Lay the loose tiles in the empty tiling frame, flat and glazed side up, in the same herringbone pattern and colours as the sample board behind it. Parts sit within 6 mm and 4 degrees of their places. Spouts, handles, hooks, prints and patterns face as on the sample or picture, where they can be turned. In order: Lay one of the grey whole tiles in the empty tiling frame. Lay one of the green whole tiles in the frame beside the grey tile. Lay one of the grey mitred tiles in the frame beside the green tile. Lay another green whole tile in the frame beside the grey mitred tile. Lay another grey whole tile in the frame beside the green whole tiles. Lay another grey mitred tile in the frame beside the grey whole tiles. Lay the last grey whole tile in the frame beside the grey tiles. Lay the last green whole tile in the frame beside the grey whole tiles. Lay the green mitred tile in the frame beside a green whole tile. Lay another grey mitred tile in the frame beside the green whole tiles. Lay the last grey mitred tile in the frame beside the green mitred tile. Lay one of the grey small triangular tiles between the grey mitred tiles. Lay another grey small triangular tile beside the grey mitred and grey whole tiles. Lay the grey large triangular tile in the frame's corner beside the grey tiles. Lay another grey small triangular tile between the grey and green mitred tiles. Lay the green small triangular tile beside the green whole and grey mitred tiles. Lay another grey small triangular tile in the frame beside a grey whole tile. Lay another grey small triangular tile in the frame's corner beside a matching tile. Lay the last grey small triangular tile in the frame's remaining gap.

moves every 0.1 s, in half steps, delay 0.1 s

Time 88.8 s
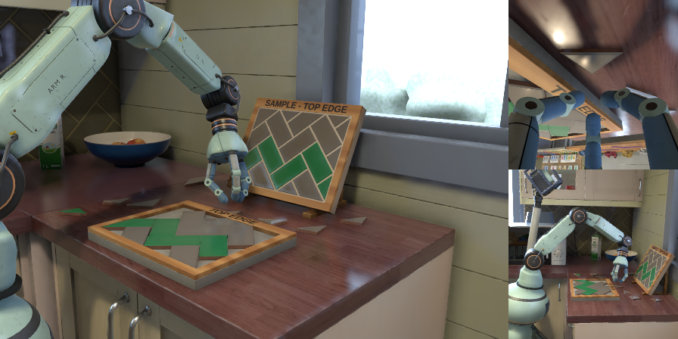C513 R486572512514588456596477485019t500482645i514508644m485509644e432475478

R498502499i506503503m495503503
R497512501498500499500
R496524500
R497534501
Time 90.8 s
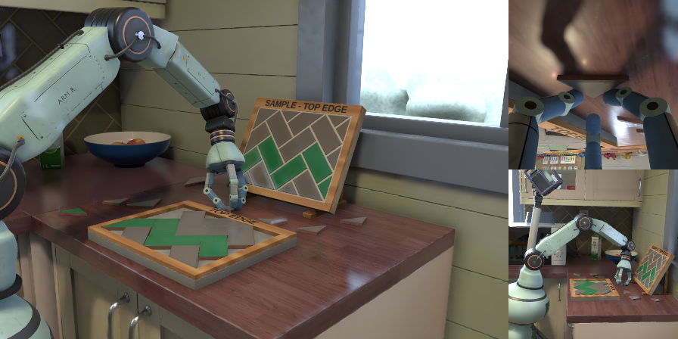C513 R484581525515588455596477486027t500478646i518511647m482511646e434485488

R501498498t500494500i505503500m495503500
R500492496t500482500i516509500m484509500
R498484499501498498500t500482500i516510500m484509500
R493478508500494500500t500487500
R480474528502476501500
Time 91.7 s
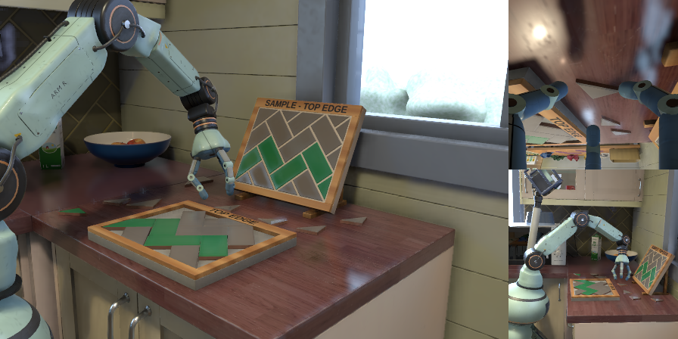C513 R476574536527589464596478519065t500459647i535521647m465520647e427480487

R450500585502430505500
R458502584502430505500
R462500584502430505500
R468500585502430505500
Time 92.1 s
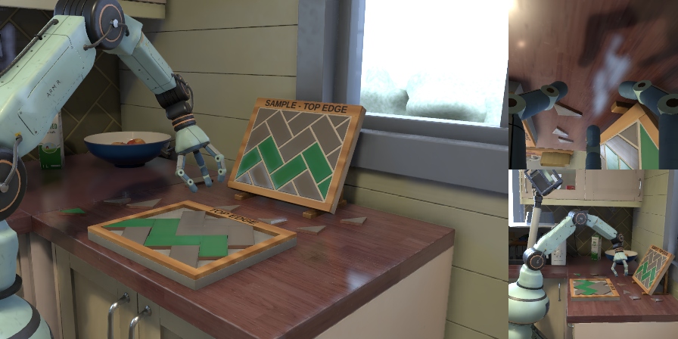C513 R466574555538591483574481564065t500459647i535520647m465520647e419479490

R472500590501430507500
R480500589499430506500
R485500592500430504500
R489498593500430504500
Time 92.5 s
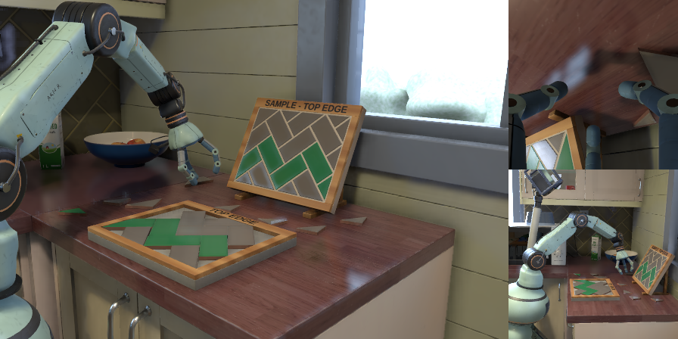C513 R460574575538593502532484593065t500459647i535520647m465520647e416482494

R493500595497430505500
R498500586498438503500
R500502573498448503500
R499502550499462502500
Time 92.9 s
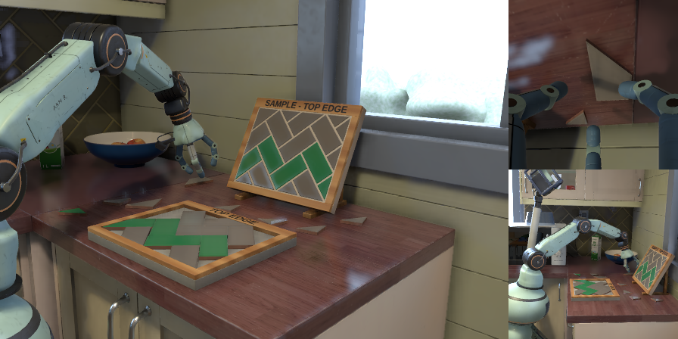C513 R458574595530594517486487598065t500459647i535520647m465520647e417491501

R500506530500478500500
R499504513502490501500
R501502503502496501500
hold
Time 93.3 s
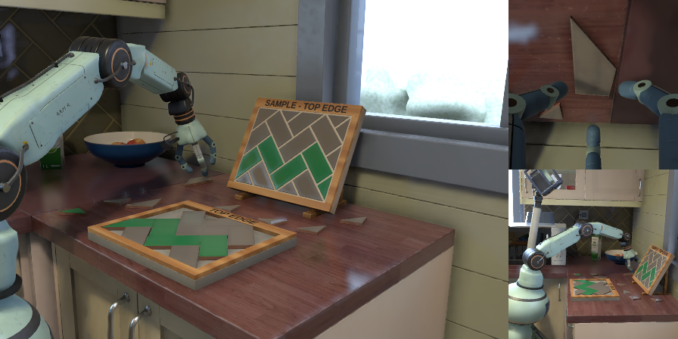C513 R458575600526594521471487595065t500459647i535520647m465520647e418498505

hold
R499506502
R499514502
R499520502
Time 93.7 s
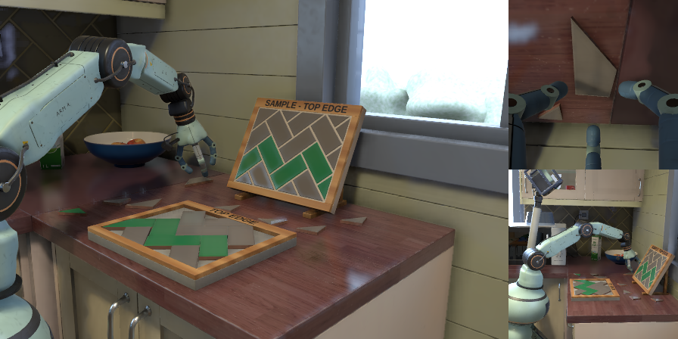C513 R458576600526594521471486595065t500459647i535520647m465520647e419498505

R498522499498502499500
R498518499
R500510500500500500500
R502506501
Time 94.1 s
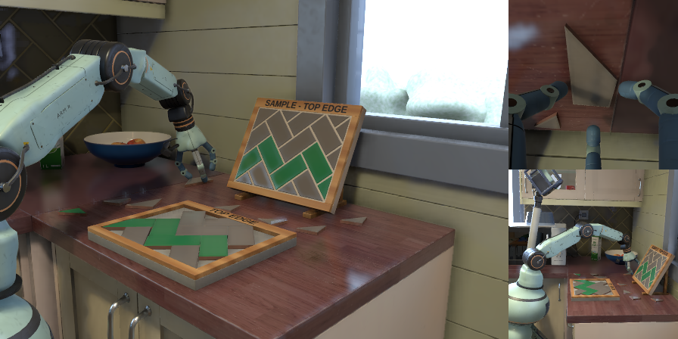C513 R457580600526594521472487595065t500459647i535520647m465520647e419500506

hold
R500500500
hold
Rt500506500i495497500m505497500
Rt500512500i489494500m510494500
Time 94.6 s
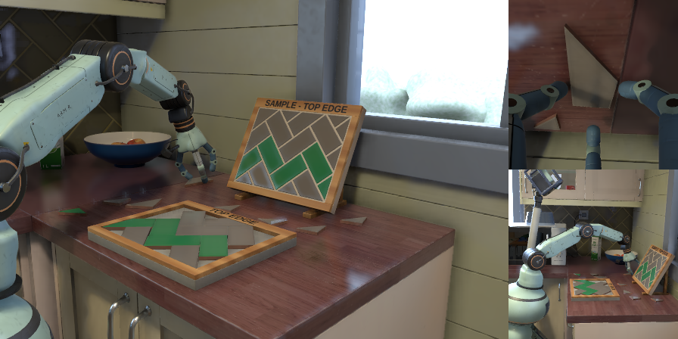C513 R458581600526594521472487595065t500459647i535520647m465520647e419500506

Rt500512500m510494500
Rt500502500i498499500m502499500
Rt500505498i493495498m506496498
Rt500508497i490493496m509495496
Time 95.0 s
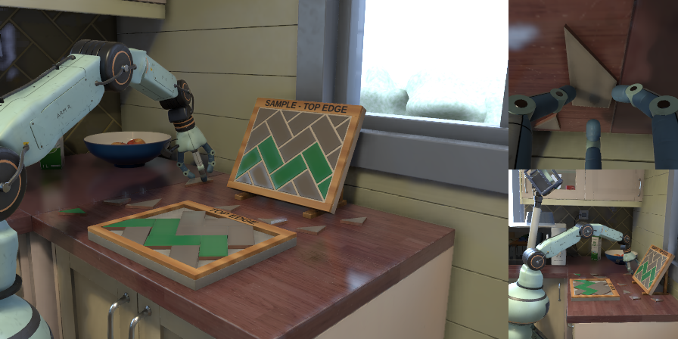C513 R458580600526594521472487595047t500469647i528517647m473516647e419500506

R500500500t500509498i489493497m510494497
R499488497i491493497
R499472493
R499452474500506500500
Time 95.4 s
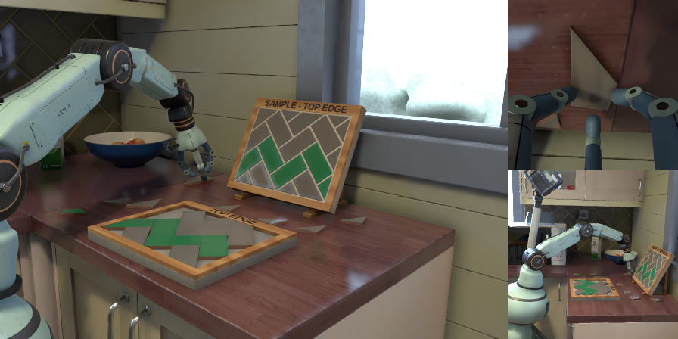C513 R458579600526594521472487595037t500470647i523518646m482510643e419499505

R495440447500512500500
R492446415500516500500
R493462390498520499500
R493482377498522499500
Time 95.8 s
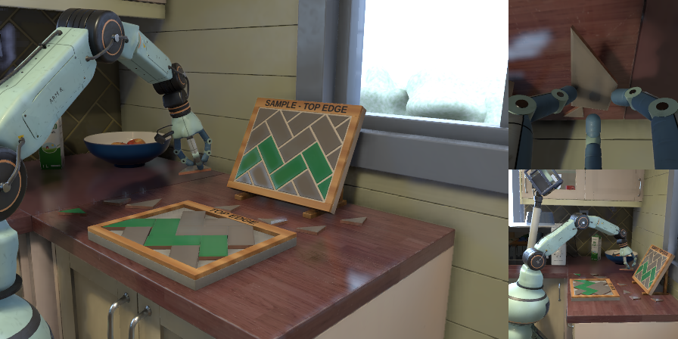C513 R457568586528594519480487597037t500470647i523518646m483510643e417485496

R492496376497522501500
R490500375497522501500
R492500376497522501500
R493500374497522501500
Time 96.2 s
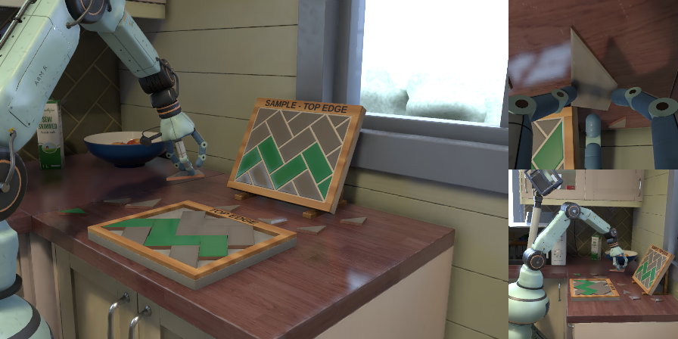C513 R455566560532594514496487599037t500470647i523518646m483510643e414468479

R491502373497522501500
R491502373497522501500
R493500374497522501500
R493500377497522501500
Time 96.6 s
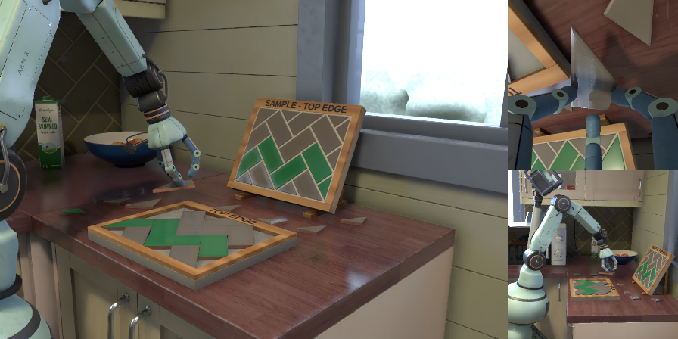C513 R454567532533594508512487598036t500470647i523518646m483510643e411457462

R492502379497520501500
R491502389497520501500
R494504405497518501500
R497510436497512501500
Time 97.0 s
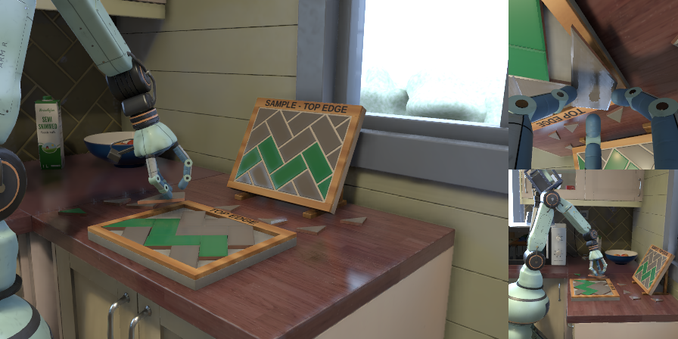C513 R453567507534594503526488596036t500470647i523518646m483510643e406451446

R498516467
R500512488
R501504498498502499500
hold
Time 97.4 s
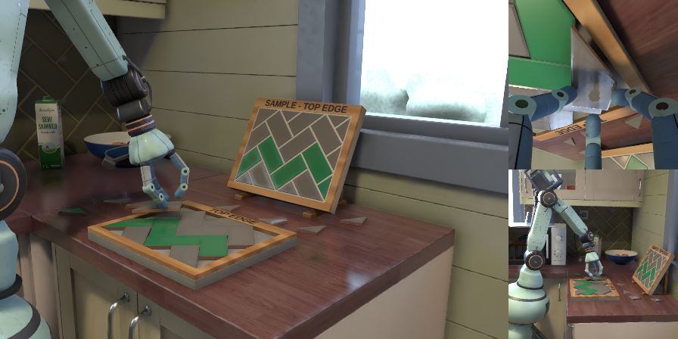C513 R453569500534594501530489595036t500470647i523518646m483510643e404450442

hold
R500504500500500504500
R501508498499502506500
R503512499
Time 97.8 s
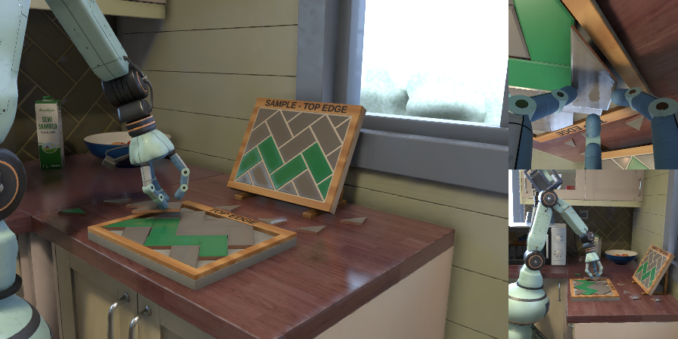C513 R452570500532595500531490595036t500470647i523518646m483510643e404450443

R502512501499500502500
R500512500
R498512499
R497508501
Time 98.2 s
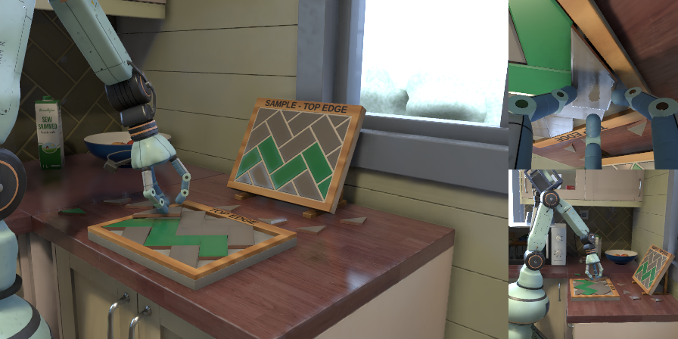C513 R453572500531595499531491595036t500470647i523518646m483510643e406451445

R497504501
hold
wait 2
R500498500t500506498i494493497m498501501
R500496500t500499499i501497499m491505502
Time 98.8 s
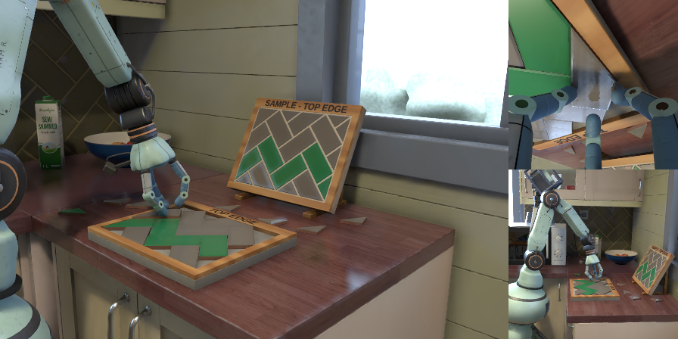C513 R452573500531595499531491595036t500470647i523518646m483510643e406451446

R500492500t500491500i509501500m484509503
R501490503500498500500t500489500i512503500m483510502
R503494511499492502500t500490500i512503500
R507498525497484505500t500495500i506502500
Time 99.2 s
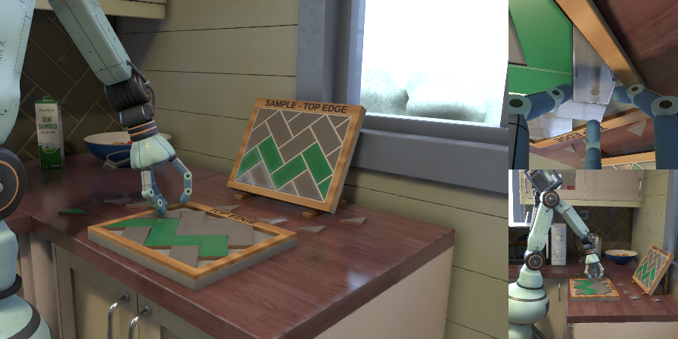C513 R452572500531595499531491595054t500464647i529518646m471517646e405451445

R515500547491468509500
R521500569487454511500
R526500585484442512500
R529500596480434512500
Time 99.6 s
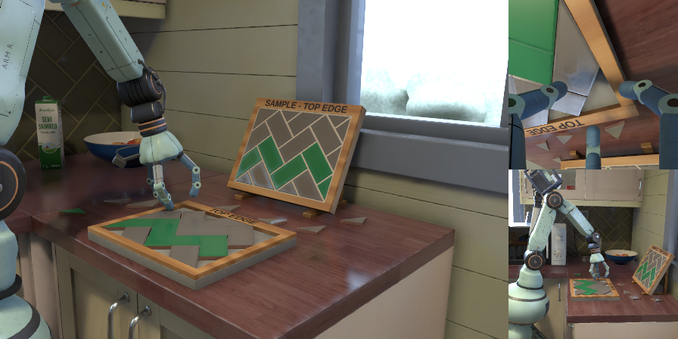C513 R455572510525597500510498600066t500459646i535520646m464521646e409453451

R530500602477430508500
R529500603476430505500
R527500602476430502500
R528500601476430498500
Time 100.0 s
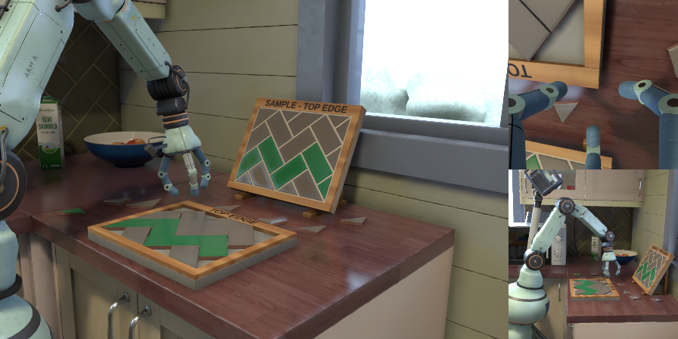C513 R461572531520598495460513591066t500459646i535520646m464521646e417462468

R524502592480436495500
R520504578482446495500
R515510552490462494500
R508516527496480495500
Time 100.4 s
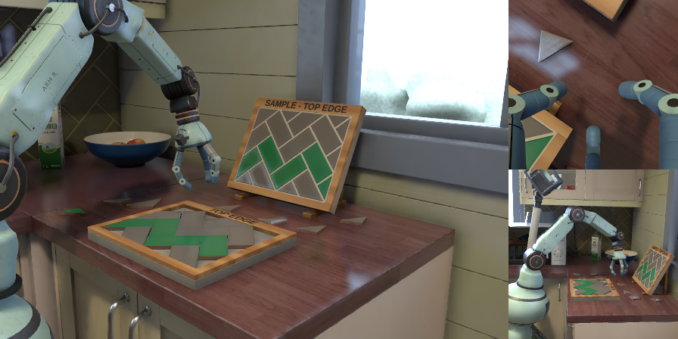C513 R466572551525596489424527559066t500459646i535520646m464521646e421474484

R503510511499492497500
hold
R500500500500500500500
hold
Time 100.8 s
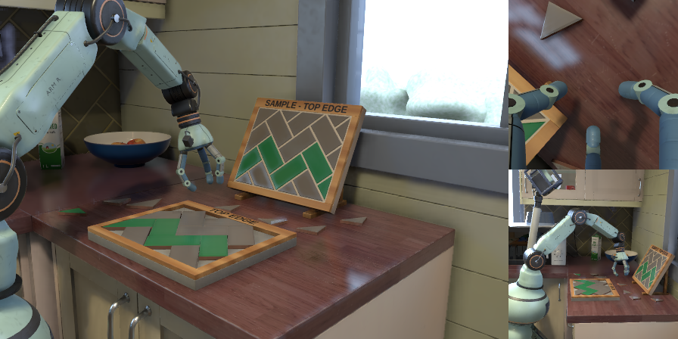C513 R467574554528595489419530551066t500459646i535520646m464521646e421477487

hold
Rt500501500m500500501
Rt500507502i496498502m504497502
Rt500530503i490497507m508495506
Rt500551497i484495508m516490508
Rt500564483i479492506m516490507
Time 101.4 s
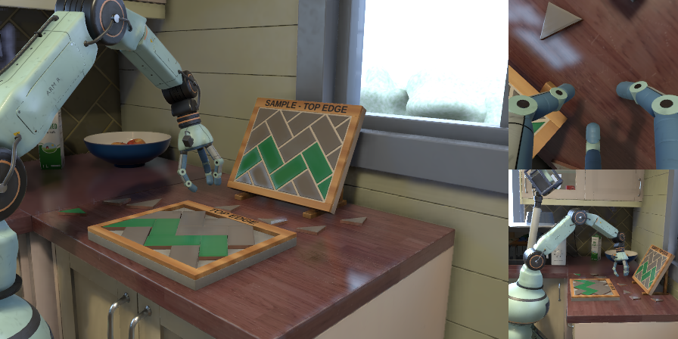C513 R467574554528595489420530551050t500475650i531519651m468518650e421477487

Rt500548481i486495503m515491503
hold
Rt500507495i495498500m503498500
Rt500497502i495496497m502499497
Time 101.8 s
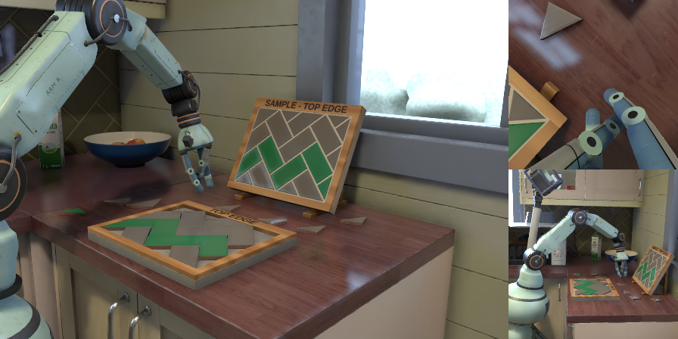C513 R467574554528595489420530551032t500531632i516514656m483509655e421477487

Rt500485509i495494485m504498485
Rt500478512i499495466m503499466
Rt500474512i504498458m498502461
Rt500479508i508503469m494504468
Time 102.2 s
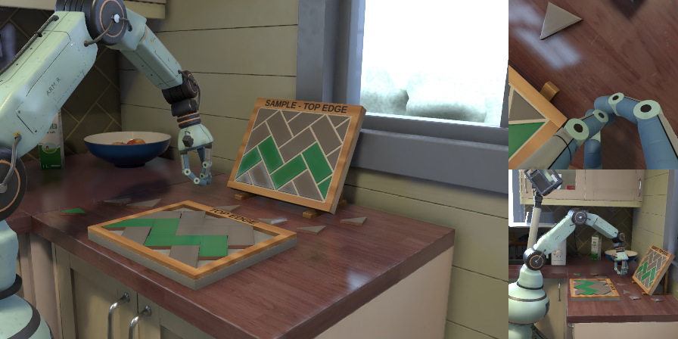C513 R467574554528595489420530551013t500520638i510505636m489505635e421477487

Rt500484507i503504480m497504481
Rt500493502i503503496m497503496
Ri502502497m498501497
R500500500500498500500
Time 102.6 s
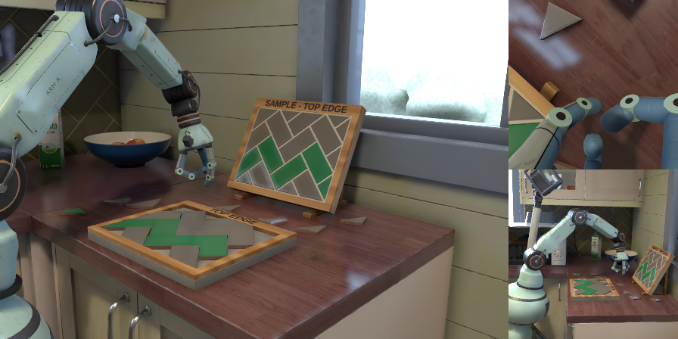C513 R467574554528595489420530551009t500501646i516509611m484509611e421477487

R502498508498492499500
R506494522495486497500m500500499
R513496546491470492500
R518500570487454490500
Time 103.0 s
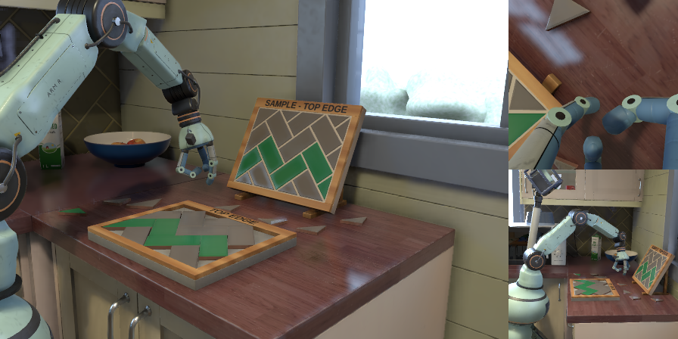C513 R468574558531595489416532544009t500500647i516510608m483509608e421478489

R523502586485440485500
R524500596486434481500
R527500600487430479500
R527500600490430476500
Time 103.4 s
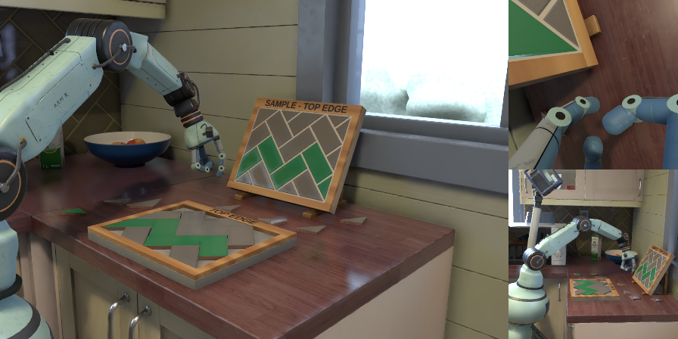C513 R473574577544589495410544500010t500500647i516510608m483509608e420490499

R528500601494428474500
R528502601497428473500
R525504590500436475500
R521508576503444479500
